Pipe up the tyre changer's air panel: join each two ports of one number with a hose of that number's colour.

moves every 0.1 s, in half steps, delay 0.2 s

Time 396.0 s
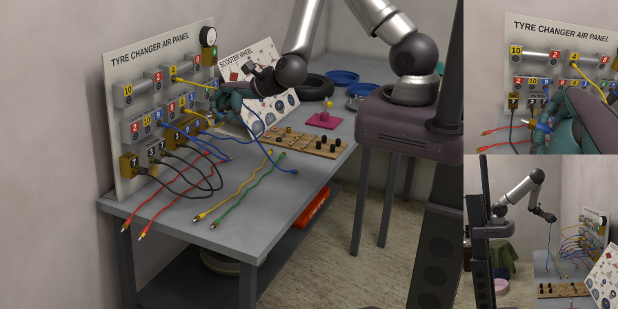C527 R488632561448585489447478582001t518534606i519557608m507545562r490543556l478542551e559539606

R489384562500532507500e574446485
R494386566495534507500e573452486
R504396571492536509500e572458488
R515412577490538510500e567466491
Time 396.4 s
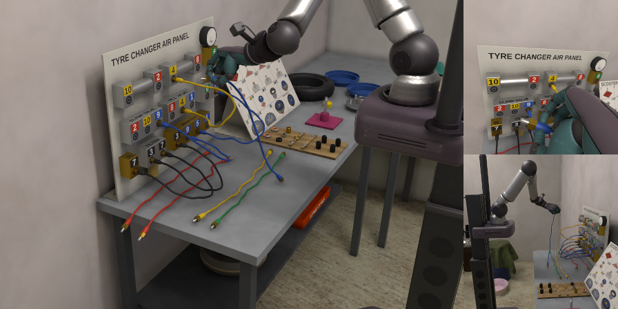C527 R485612571444583499463476590001t518534606i519557608m507545562r490543556l478542551e573527604

R525444583487542510500
R531478586483542507500
R537522587485542502500
R538556586487538498500
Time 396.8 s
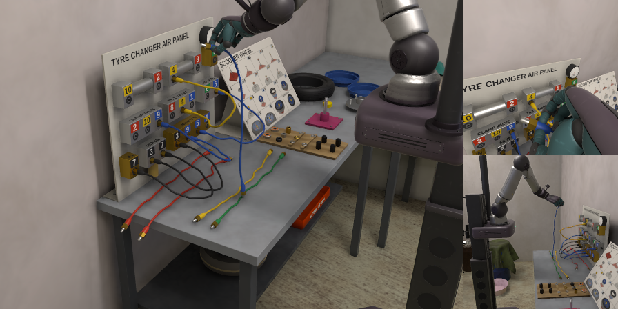C527 R486596584440580507486480597001t518535606i519557608m507545562r490543556l478542551e585521602

R537586580489534493500
R533600573490530490500t501511494i502489494e466542545
R529608566490524487500t501509496i502491496e459552549
R527612563490522487500t501506497i501493497e457556550
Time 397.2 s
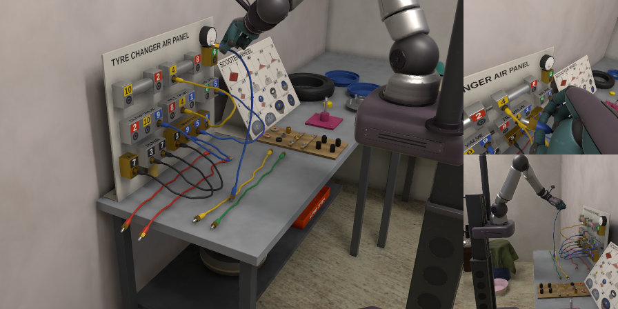C527 R492603599442581514509489599001t518535606i519557608m507545562r490543556l478542551e586523606

R524612565491518489500i500493496e460558551
R520612567491518492500e465562551
R515610570490516494500t501508496i501491495e472564551
R512608572488516495500t501510495i502490494e476568551
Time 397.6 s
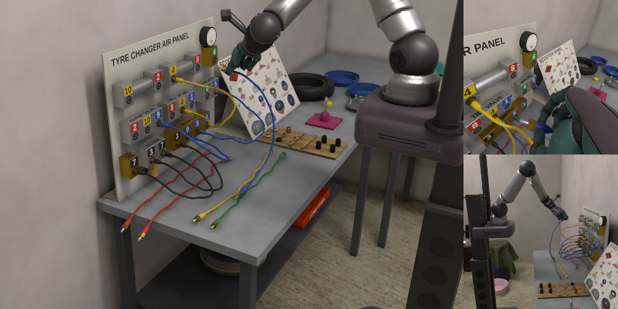C527 R497623611451585516522494597002t518534606i519557609m507545562r490543556l478542551e579532614

R506604575487514498500t501511494i502488493e483570551
R504604579488514500500t501513493i503487492
R500602581488512503500t501514492i503486491
R499600582488512503500t501515492
